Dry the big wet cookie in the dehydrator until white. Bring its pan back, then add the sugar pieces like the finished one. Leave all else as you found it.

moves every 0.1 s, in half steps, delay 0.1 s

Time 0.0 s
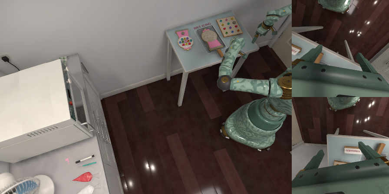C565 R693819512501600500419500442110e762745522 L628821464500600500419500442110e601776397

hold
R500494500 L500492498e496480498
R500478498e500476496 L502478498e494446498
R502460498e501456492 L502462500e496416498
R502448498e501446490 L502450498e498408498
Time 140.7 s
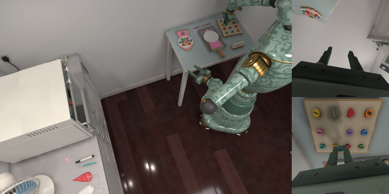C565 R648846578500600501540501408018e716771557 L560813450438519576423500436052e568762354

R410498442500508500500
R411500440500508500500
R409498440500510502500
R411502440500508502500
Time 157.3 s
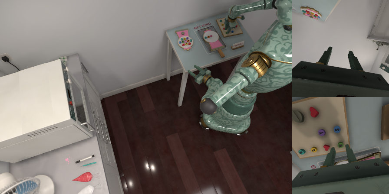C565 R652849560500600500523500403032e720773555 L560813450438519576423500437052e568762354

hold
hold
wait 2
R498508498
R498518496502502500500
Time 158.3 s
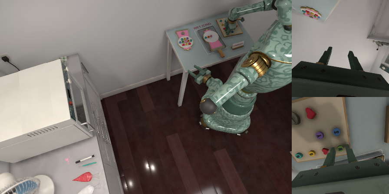C565 R652853560500600501522501402032e720775554 L560813450438519576423500436052e568762354

hold
R500498500500500500485
hold
hold
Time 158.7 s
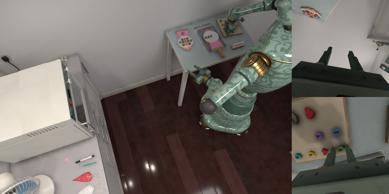C565 R652853560500600500522500402019e720775554 L560813450438519576423500436052e568762354

R502500500500500500497
R500496500
R490478497
R474460494500498500500
R445462487500494500500
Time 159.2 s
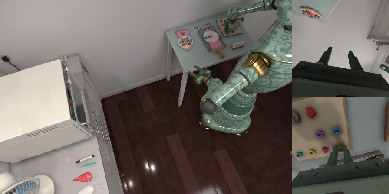C565 R650850560500600500522500402018e720775554 L560813450438519576423500436052e568762354

R419478483500492500500
R405496482500490500500
R407506482500490500500
R423510484
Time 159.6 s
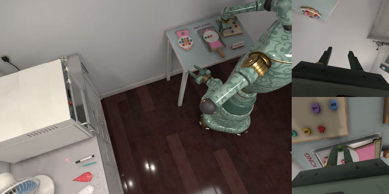C565 R634847557500600500528500404018e707776554 L560813450438519576423500436052e568762354

R445510487
R470506494
hold
hold
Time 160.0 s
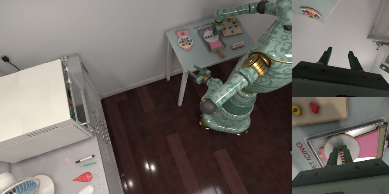C565 R624849555500600500529500404018e694778551 L560813450438519576423500436052e568762354

hold
R502504498500502500500
R500508498
R500514500500502500500
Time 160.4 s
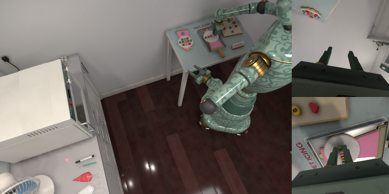C565 R624849554500600500528500404018e694778551 L560813450438519576423500436052e568762354

R502518500
R502514500
R500508500500500500513
R500502500
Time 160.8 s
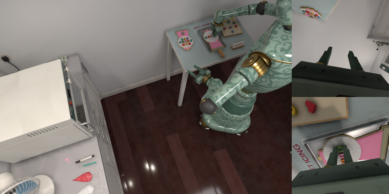C565 R624852555500600500528500404018e694779550 L560813450438519576423500436052e568762354

hold
hold
R500496500
R500482500
R506470500
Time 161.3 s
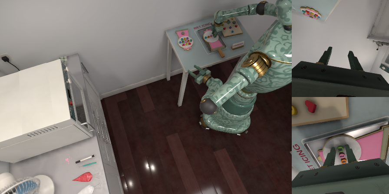C565 R624852555500600500528500404031e694780550 L560813450438519576423500436052e568762354

R526468504500502500500
R551474510
R575484516500508500500
R589492517498514500500
